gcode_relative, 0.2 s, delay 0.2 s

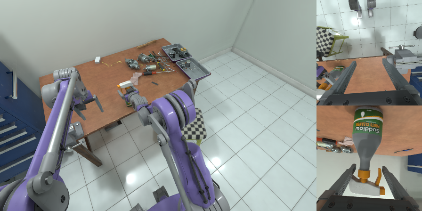R 680 -200 162, 94 0 -34, 0 100 0, 80. L 528 32 241, 0 0 -100, 0 100 0, 80. Camera 22 -40 816, 51 -33 -79, -54 -84 0

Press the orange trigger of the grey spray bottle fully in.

G4 P0
